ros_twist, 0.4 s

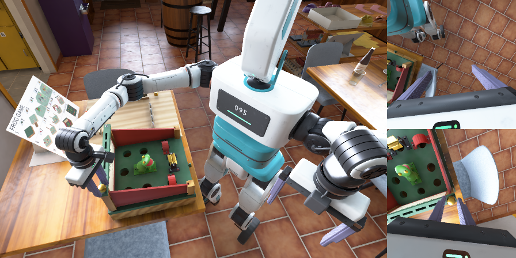R 603 -218 244, 0 0 -100, 86 51 0, 37. L 319 304 419, 0 0 -100, 0 100 0, 128. Base. Camera 647 256 939, -50 -47 -73, -70 71 2

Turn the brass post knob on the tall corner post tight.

right_twist: {linear: {x: 0.000, y: 0.000, z: 0.000}, angular: {x: 0.00, y: 0.00, z: 2.02}}
right_gripper: {position: 0.037}
left_twist: {linear: {x: 0.000, y: 0.000, z: 0.000}, angular: {x: 0.00, y: 0.00, z: 0.00}}
left_gripper: {position: 0.128}
cmd_vel: {linear: {x: 0.000, y: 0.000}, angular: {z: 0.000}}
